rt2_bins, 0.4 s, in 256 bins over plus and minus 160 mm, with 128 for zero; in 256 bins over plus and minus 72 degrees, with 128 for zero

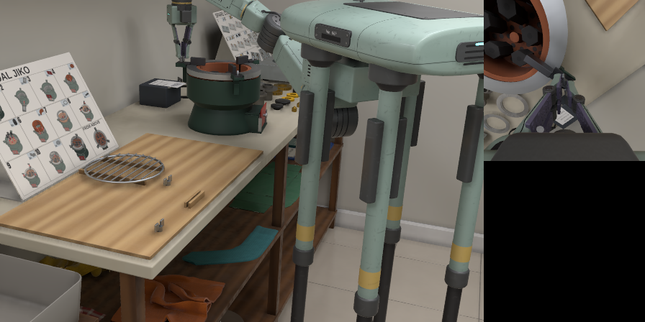R 819 164 230, 0 0 -100, 7 100 0, 8. Base. Camera -1031 949 606, 82 -45 -35, -47 -88 3

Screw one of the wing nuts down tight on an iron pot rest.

0 128 128 128 128 128 41 255 128 128 128
